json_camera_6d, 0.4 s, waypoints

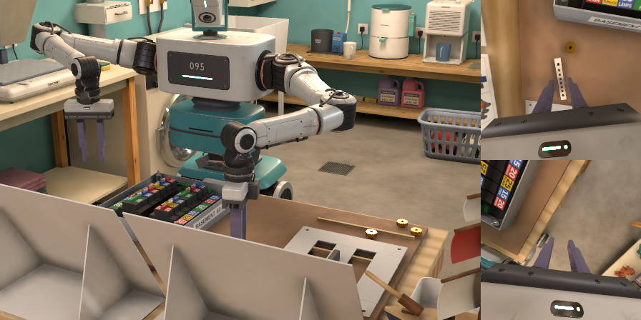R -418 -8 1905, 1 94 34, -100 0 3, 36. L -4 195 1524, 0 94 34, 20 -34 92, 34. Base. Camera 749, -1 -94 -34
{"right": {"position": [-0.418, -0.008, 1.905], "rotation": [-0.029, 0.340, -0.940, -1.000, -0.001, 0.031], "gripper": 0.036}, "left": {"position": [-0.004, 0.195, 1.524], "rotation": [-0.981, -0.065, 0.185, 0.196, -0.336, 0.921], "gripper": 0.034}, "base": [0.000, 0.000, 0.000]}

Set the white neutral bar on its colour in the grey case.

{"right": {"position": [-0.418, -0.008, 1.905], "rotation": [-0.029, 0.340, -0.940, -1.000, -0.001, 0.031], "gripper": 0.036}, "left": {"position": [-0.005, 0.212, 1.531], "rotation": [-0.981, -0.065, 0.185, 0.196, -0.333, 0.922], "gripper": 0.034}, "base": [0.000, 0.000, 0.000]}
